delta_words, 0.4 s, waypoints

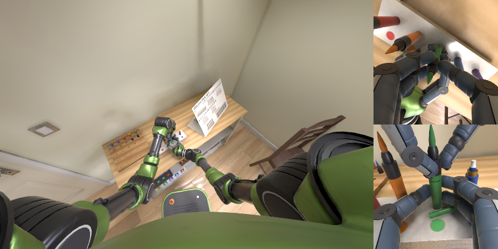R -125 873 427, -59 10 80, 81 0 59, 7, tips 0 -12 145, 12 12 146, -12 12 145. L -124 830 433, -9 99 -10, 45 13 88, 5, tips 0 11 144, 12 -9 145, -12 -12 147. Base. Camera 939, 0 84 54, 100 0 0

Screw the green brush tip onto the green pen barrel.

R right 1 down 1 near 2 tipaway 0 close 7t500524487i500484493m500480490 L right 1 near 1 tipnear 1 cw 20 close 5t500495498i500504499m500508497 B500500500
